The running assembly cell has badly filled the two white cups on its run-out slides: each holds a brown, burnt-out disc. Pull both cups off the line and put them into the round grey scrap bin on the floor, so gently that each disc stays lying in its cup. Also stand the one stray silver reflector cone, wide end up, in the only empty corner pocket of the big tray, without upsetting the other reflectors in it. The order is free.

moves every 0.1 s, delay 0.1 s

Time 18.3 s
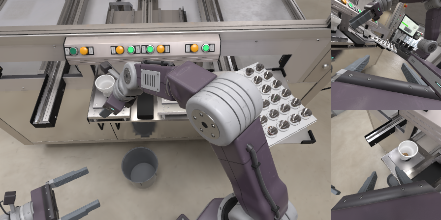C558 R452655351450584520536499593062e525570295 L449663288586514548550475417110e430610231

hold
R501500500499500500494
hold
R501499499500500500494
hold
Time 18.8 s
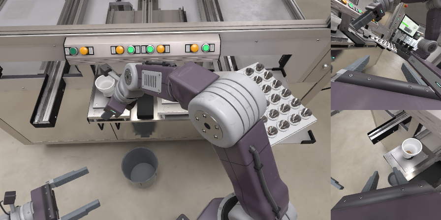C558 R453656349450585518534500594050e525569294 L448663288586514548550475417110e430610231

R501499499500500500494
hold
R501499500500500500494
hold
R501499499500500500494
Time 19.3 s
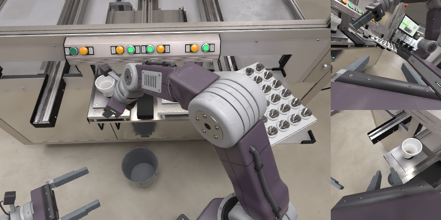C558 R453656349450585518534500594032e525569294 L448663288586514548550475417110e430610231

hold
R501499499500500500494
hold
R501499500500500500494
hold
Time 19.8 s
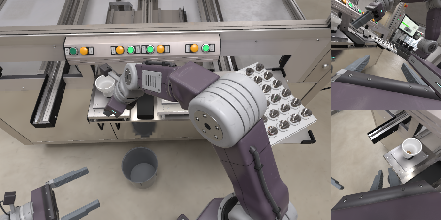C558 R453656349450585518533500594020e525569294 L449663288586514548550475417110e430610231

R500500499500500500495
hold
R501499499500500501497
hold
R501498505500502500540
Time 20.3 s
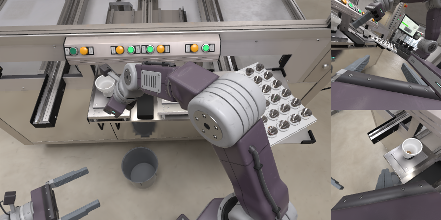C558 R453656349450585518533500594000e525569294 L448663288586514548550475417110e430610231

R500496516500506500540
R499494527500511500540
R498492536500514500540
R498491540501516500540
R498491541501516500540
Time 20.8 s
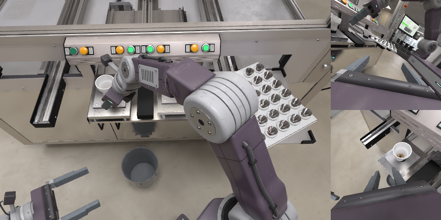C558 R452654359453585524546500589042e523572298 L449663288586514549550475417110e430610231

R498492536500515500525
R499493528500512500500
R500495518501508501500
hold
R501498501
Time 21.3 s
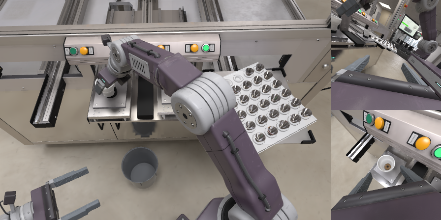C558 R451650376460585534565501576096e519580305 L448663288586514549550475417110e430610231

hold
hold
R495506504500500500496
R489513509500500500494
R485518512500500500496
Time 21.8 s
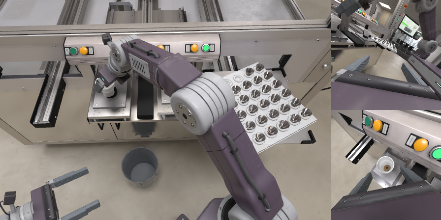C558 R450651377460585535566500575092e518581306 L449663288586514548550475417110e430610231

R485518513501500500496
R487515512
R491511508
R496506504
hold
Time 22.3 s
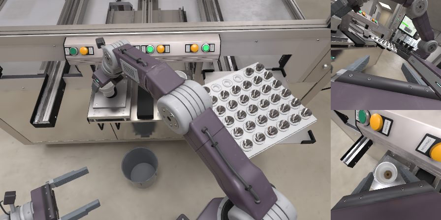C558 R443659383460585535566500576086e512594312 L448663288586514549550475417110e430610231

hold
R501499499500500500494
hold
hold
R501499499500500500494
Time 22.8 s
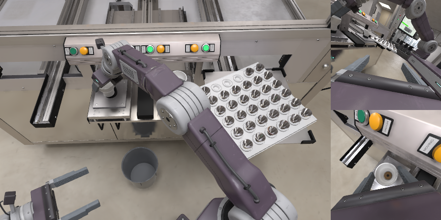C558 R442660384460585535566500576080e512596312 L448663288586514548550475417110e430610231

hold
R501499499500500500494
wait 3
R501499499500500500494
hold
hold
R501497498502500502500
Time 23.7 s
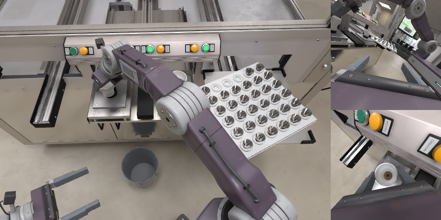C558 R442660384460585535566500576072e511596312 L449663288586514548550475417110e430610231

R502495497503500504500
R503493496504500505500
R505492497504500505500
R504493497504500505500
R503495497503499503500
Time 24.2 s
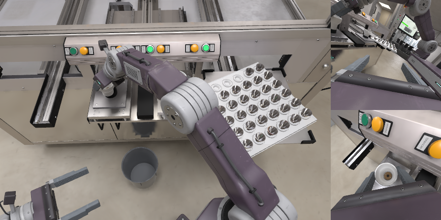C558 R443658383455580539566500575072e515588309 L449663288586514548550475417110e430610231

R504497492501498501500
R505498486500496499500
R507497475499493498500
R509497465498489497500
R511496457497487496500
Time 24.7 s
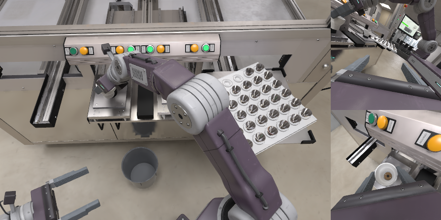C558 R445657377451579538561499579072e518582305 L448663288586514548550475417110e430610231

R512496453497485495500
R512497451497484495500
R512497450497484495500
R512497452497485496500
R512497456497486496500
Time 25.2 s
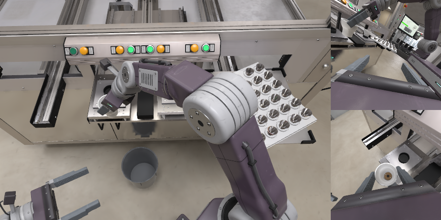C558 R451655354450583523539498592072e524571296 L449663288586514548550475417110e430610231

R509497465497489496500
R506498476498492497500
R504499487
R502499495
hold
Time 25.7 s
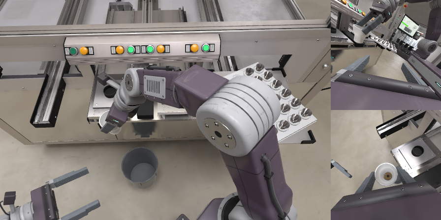C558 R455654338451587512523499597072e528566290 L448663288586514548550475417110e430610231

hold
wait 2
R501500499 L501500499
R501503499e499505501 L501503499e500505500
R501508499e499510501 L501508499e500510500
R501512500e500514501 L501512500e500514500
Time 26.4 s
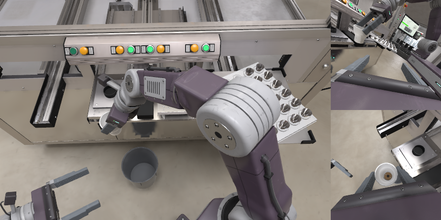C558 R455656338451587512523500597072e528566290 L449664288586514548550475417110e430611231

R501516500e500518501 L501516500e500518500
R501520499e499521501 L501520500e500522500
R501523499e499523502 L501524499e499525500
R501525499e498523502 L501526499e499526500
R501525500e498523502 L500524499e499525500
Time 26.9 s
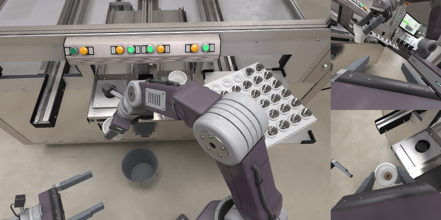C558 R455665338451587512523500597072e528576290 L449673288586514548550475417110e430621231

R500521500e499522501 L500521500e500523500
R501519500e500522501 L501520500e500522500
R501520499e500522500 L501520499e500522500
R501521499e499522501 L501521499e500522500
R500520499e499521501 L501520499e500522500
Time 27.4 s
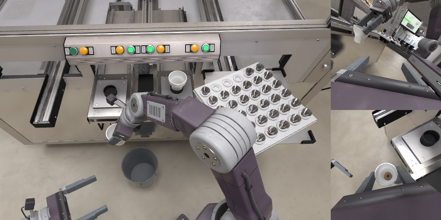C558 R455679338451587512523500597072e527588290 L449687288586514548550475417110e430633231

R501519500e500521501 L501519500e500521500
R501520500e500522501 L501520500e500522500
R501519499e500522500 L501520500e500522500
R501520499e500522501 L501521499e500523500
R501520499e500522501 L501520499e500522500
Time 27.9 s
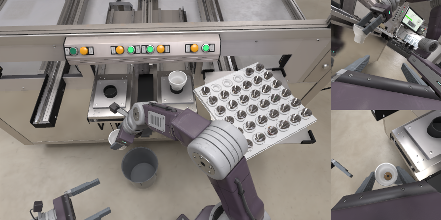C558 R455690338451587512523500597072e527599290 L449698288586514548550475417110e430644231

R501521500e499523501 L501521499e500523500
R501522500e499523501 L500522500e500523500
R501522499e499523501 L500522500e500524500
R500521499e499523501 L501521499e500523500
R500520499e500523501 L501521499e500522500
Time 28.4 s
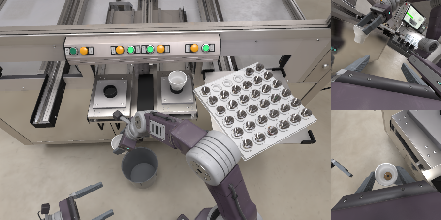C558 R455702338451587512523500597072e527610290 L448710288586514548550475417110e430656231

R501521500e499523501 L501521499e500523500
R501521500e500522501 L501521500e500522500
R501520499e500522501 L501520500e500522500
R501521499e500522501 L500521500e500522500
R501521499e499522501 L500520499e500522500
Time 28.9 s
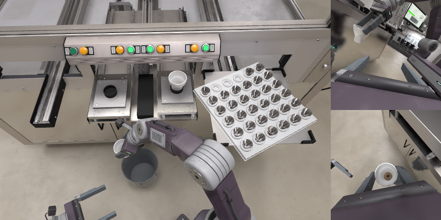C558 R455712338451587512523500597072e527622290 L449720288586514548550475417110e430667231

R501520500e499522501 L501520499e500521500
R501518500e500521500 L501519499e500520500
R501515500e501520500 L501516500e501519500
R500512499e501518499 L501512500e501515500
R500508499e500512500 L501507499
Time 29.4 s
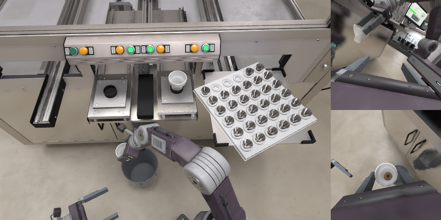C558 R455723338451587512523500597072e528633290 L449731288586514548550475417110e430678231

L501503499
hold
hold
hold
hold
R501512501500499500500
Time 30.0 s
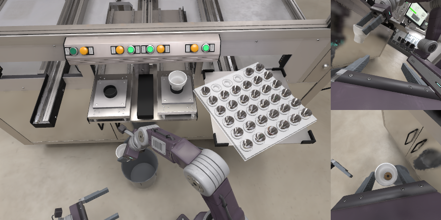C558 R455724338451587512523500597072e528636290 L449732288586514548550475417110e430680231

R501525504500497499500
R500538507500496498500 L500500500
R500546508500495498500
R500552508500495498500
R500553509500495498500
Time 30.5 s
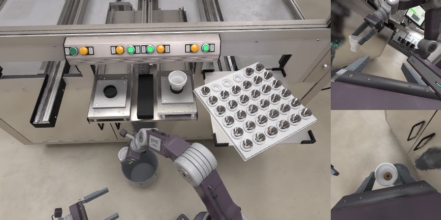C558 R455739341453588508517500599072e522642297 L449733288586514549550475417110e430680231

R500553509500495498500
R499553509501495498500
R499553509501495497500
R500553509501495497500
R500554509500495498500
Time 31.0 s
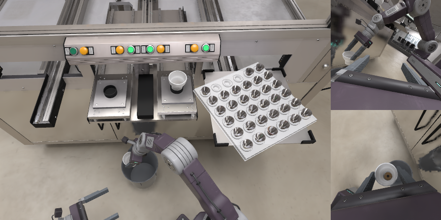C558 R454771346458591503506500600072e513660310 L449733288586514549550475417110e430680231

R499554509500495498500
R499553510501495498500
R500552510501495498500
R500551509501495498500
R499547508501496498500
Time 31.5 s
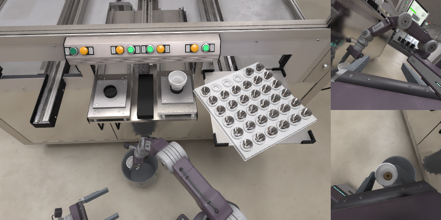C558 R454800351462593498497501600072e508687318 L449733288586514549550475417110e430680231

R499537507501497499500
R499526505501498500500
R499513503501499500500
hold
hold
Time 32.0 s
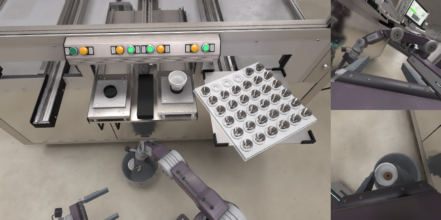C558 R453815353464593497492500600072e509708318 L449733288586514549550475417110e430680231

hold
R501500499 L501500499
R501503499e500505500 L501503499e500505500
R501507500e500510500 L501508500e500510500
R501511500e500514500 L500512500e500514500
R500515500e500518500 L500515500e500518500
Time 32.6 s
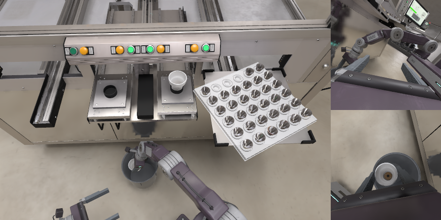C558 R454816353464593497492500600072e508710318 L449734288586514548550475417110e430682231

R500520499e500522500 L501520499e500522500
R500524499e500526500 L501524499e500525500
R500526500e501530499 L500526499e499527501
R501525500e501529499 L500525500e499526501
R501520500e501522500 L501521500e500522500
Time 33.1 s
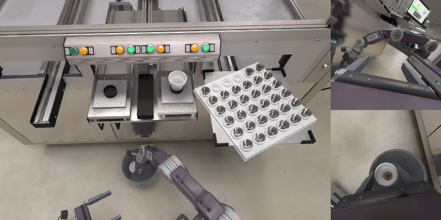C558 R454830353464593497492500600072e509722318 L449747288586514548550475417110e430693231

R500519500e500522500 L501520499e500522500
R500520500e500523500 L500521499e500523500
R500522499e500524500 L500522500e500524500
R500521499e500523500 L501521500e500523500
R500520499e500522500 L501520500e500522500
